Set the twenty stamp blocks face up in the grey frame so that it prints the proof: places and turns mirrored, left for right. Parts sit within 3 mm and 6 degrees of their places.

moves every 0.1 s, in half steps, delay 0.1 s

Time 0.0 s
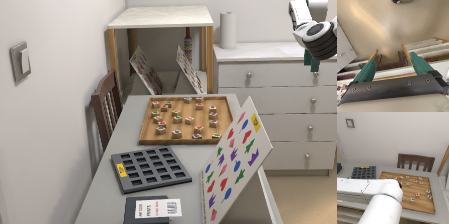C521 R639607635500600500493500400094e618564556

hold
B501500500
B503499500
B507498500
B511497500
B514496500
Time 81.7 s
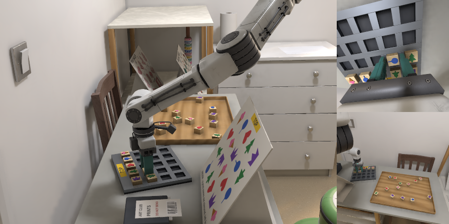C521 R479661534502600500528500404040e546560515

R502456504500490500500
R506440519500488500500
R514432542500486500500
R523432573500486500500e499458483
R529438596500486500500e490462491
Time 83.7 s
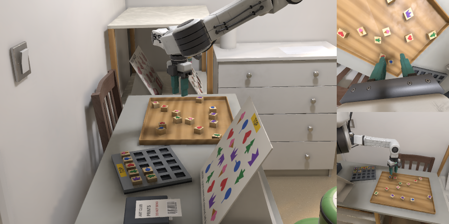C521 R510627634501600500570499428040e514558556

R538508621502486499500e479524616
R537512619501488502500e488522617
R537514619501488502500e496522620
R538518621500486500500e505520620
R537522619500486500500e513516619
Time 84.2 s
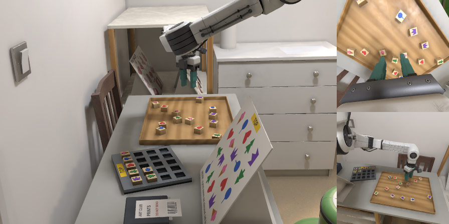C521 R521630666501600500578499437040e511564588

R536528617501488502500e521514617
R536534615503488501500e531514615
R534544612503486501500e540516611
R531554604501486502500e549514605
R522558580501486502500
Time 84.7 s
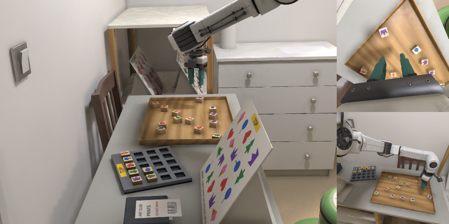C521 R531640697501600499585499448040e521568619

R514556553503488501500
R506546528503490501500
R501532513503492501500
R498516505
R498504501
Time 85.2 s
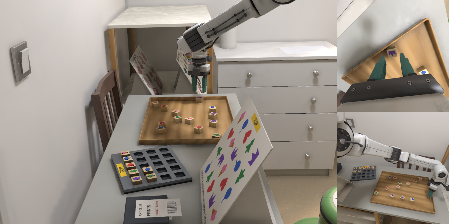C521 R534652707500600500590500456040e528572628

hold
hold
hold
R497516499
R495532498
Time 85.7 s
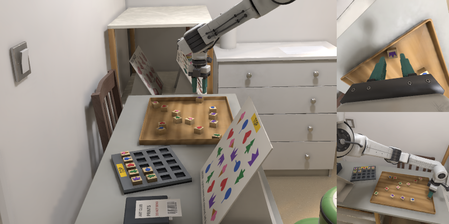C521 R533654707500600500590500456040e528572628

R497538497498498501500
R499532498
R500524500500500500500
R500516500
hold
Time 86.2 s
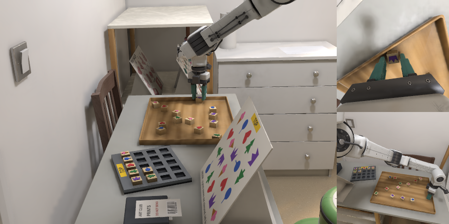C521 R533661707500600500590500457040e532575629

hold
hold
R500500500500500500460
hold
hold
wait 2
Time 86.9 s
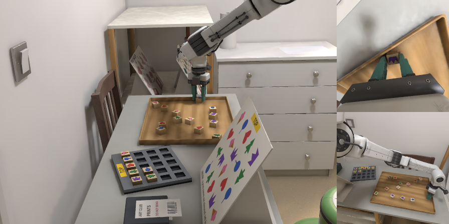C521 R533662707500600500590500457030e532575629

hold
R500486500e491490500
R500466500e482482495
R498444495501504502500e473478483
R495426483501510502500e463474470
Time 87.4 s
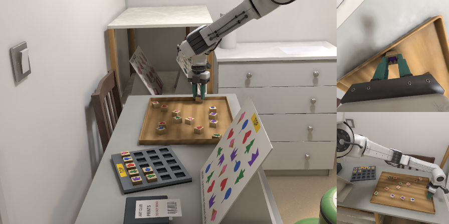C521 R533657707500600500590500457029e528572628

R487420460501512502500e452474447
R474422431501514502500e446476421
R466432408501514502500e447478401
R463444396501514502500e454480391
R462456390499514503500e462480388
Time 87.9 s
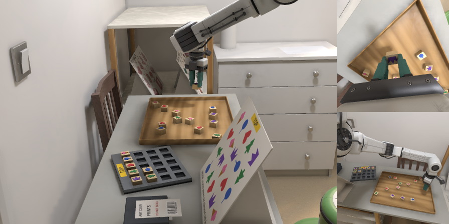C521 R527637691497600502584503446029e515566606

R461464386499516503500e471480386
R460470384499516503500e481480382
R458474385499514503500e489478380
R458476385499514503500e498478381
R457478383499514503500e506472379
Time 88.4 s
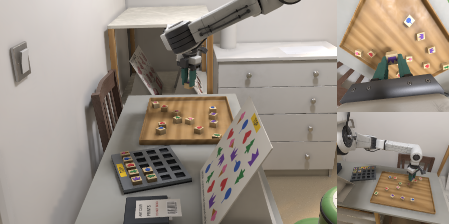C521 R516629661495600503576506435029e510560574

R459482383500514504500e514470382
R460486384502514504500e523468383
R460488384501514502500e531468386
R457492383499514503500e539468391
R457496383500514504500e547470398
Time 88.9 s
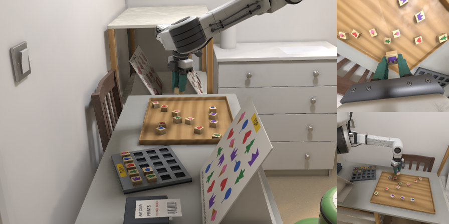C521 R505625630492600505566509426029e517552543

R459502383500514504500e552470405
R460508384499514503500e555474412
R458510385499514503500e559476420
R458514385500514504500e561482430
R460516384500514504500e560484438
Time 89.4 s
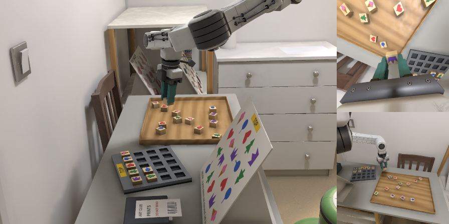C521 R494626599489599506556511418029e532546520

R460520384500514504500e558492448
R458524385500514504500e553494457
R459528387500516504500e546500466
R461534391498516505500e540510476
R462544394498514505500e536518482
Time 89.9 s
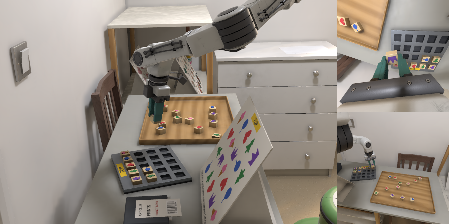C521 R482633568487599508544513411029e546545509

R464554398500514504500e529530492
R470560413500514504500e522538499
R480564439498514505500e512540508
R487554466498514505500e505534511
R494540485499510503500
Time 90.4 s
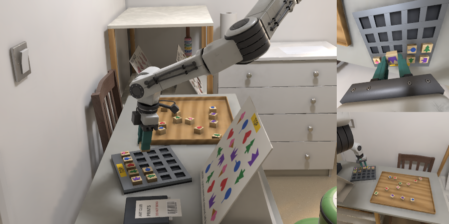C521 R475648546484598509531513406029e551554509

R498524495499506503500
hold
hold
hold
hold
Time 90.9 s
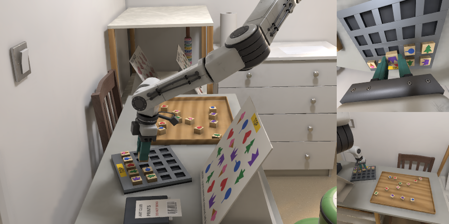C521 R474653544483598509527513405029e551556510

hold
R500514500501500497500
R500528500502500495500
R501528502
R503518501
R504510498
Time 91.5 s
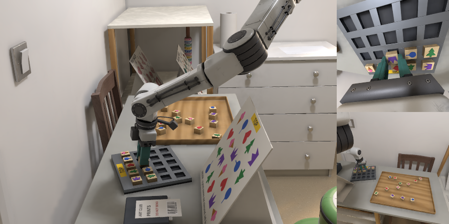C521 R474658545485598510528514405029e550560512

R505504498
R505502498499500498500
R505502498495500493500
R502504499493500488500
R500506500490500483500
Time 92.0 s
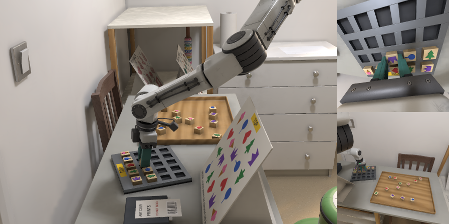C521 R475659544489599507528510405029e548560513

R499508503491500480500
R499508503490500483500
R499508503493500490500
R498508501
hold
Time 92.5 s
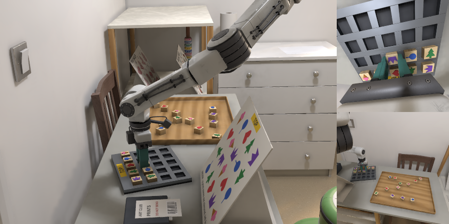C521 R474661544501600500529500404029e540560519

hold
R498502501500500500511
hold
hold
hold
hold
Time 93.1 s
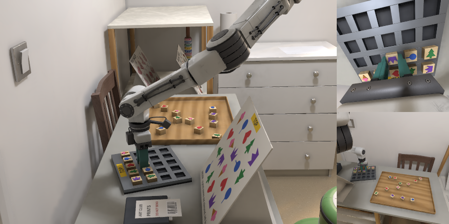C521 R474661544502600500529500404033e540560520

hold
R500494500
R503476501500506500500e498480490
R502456504500512500500e499466483
R504436514500516500500e499456478
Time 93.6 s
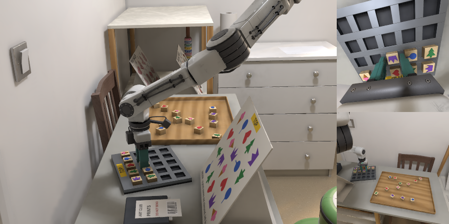C521 R474658545502600500526500403040e540556518

R508422534500518500500e499450478
R514420562500520500500e492448486
R521426587502522499500e483454497
R526438604502522499500e474462509
R528450612500522500500e464472522
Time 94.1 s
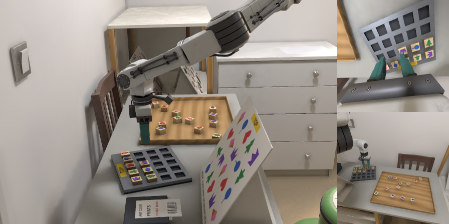C521 R478639560501600500508500400040e536544515

R528462619500522500500e459482531
R528470619500520500500e451488543
R531474620502520499500e450492550
R530480622502522499500e449498558
R530486622500522500500e447502567
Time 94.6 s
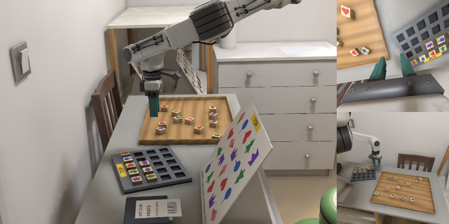C521 R486630591501600500488501401040e524541527

R530490622500522500500e446506576
R530494622500522500500e449510584
R532500622500520500500e453512591
R532508622500520500500e458516597
R529518621501522502500e465522603
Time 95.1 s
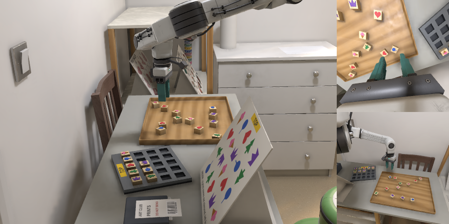C521 R494629624501600500469500405040e511543551

R528528619503522501500e472528606
R529538616502522499500e480530609
R529550610500520500500
R527560602501520502500
R520566574501522502500
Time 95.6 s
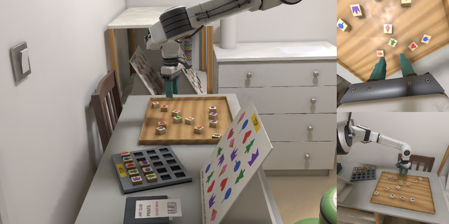C521 R502639655501600500451500413040e507553580

R512564547501522502500
R504550524501516502500e510524533
R502532510500508500500e505512517
R501514502500504500500
R499504498
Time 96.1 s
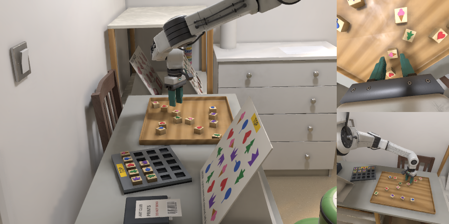C521 R505652664500600500439500421040e509559589

hold
hold
hold
R500516500
R500532500502498499500
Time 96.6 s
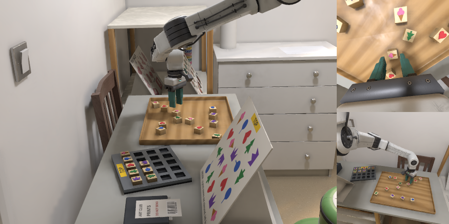C521 R504653664500600500439500421040e509560589

R500538500
R500534500
R500524500
R500514500
R500506500
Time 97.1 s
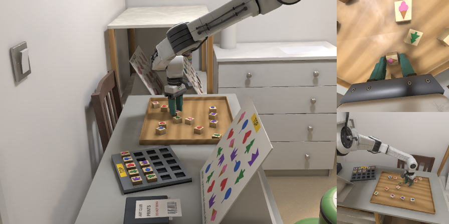C521 R504661664501600500439501420040e512565591

hold
hold
hold
R500498500500500500460
hold
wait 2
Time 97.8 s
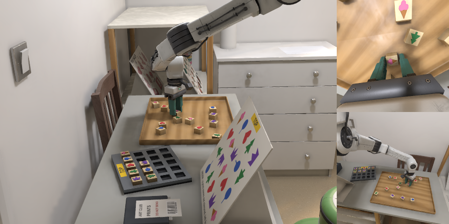C521 R504661664501600501439501421030e512565591

hold
hold
R500488500
R500468500e489476496
R498444496501496502500
